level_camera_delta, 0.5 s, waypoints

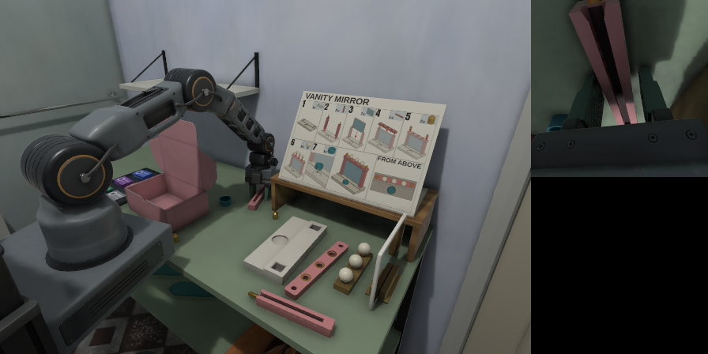R -26 507 939, -3 100 -8, 95 0 -31, 43. Base. Camera 523, -1 42 91, 100 1 0

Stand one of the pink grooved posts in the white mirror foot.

R500500500500500500457 B500500500
